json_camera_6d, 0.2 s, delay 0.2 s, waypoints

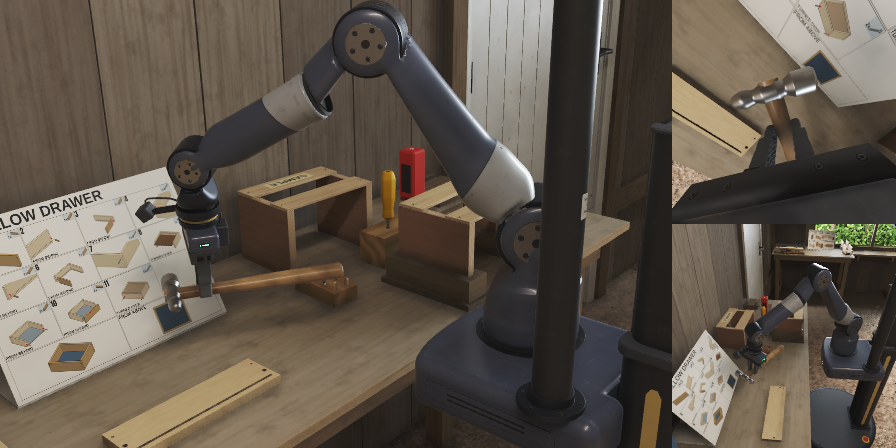R -221 102 1367, -1 89 47, -29 -45 85, 23. Base. Camera 714, -3 -93 -36
{"arm": {"position": [-0.221, 0.102, 1.367], "rotation": [-0.958, 0.128, -0.256, -0.286, -0.447, 0.847], "gripper": 0.023}, "base": [0.000, 0.000, 0.000]}

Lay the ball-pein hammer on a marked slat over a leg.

{"arm": {"position": [-0.191, 0.082, 1.389], "rotation": [-0.989, 0.079, -0.121, -0.144, -0.463, 0.875], "gripper": 0.000}, "base": [0.000, 0.000, 0.000]}
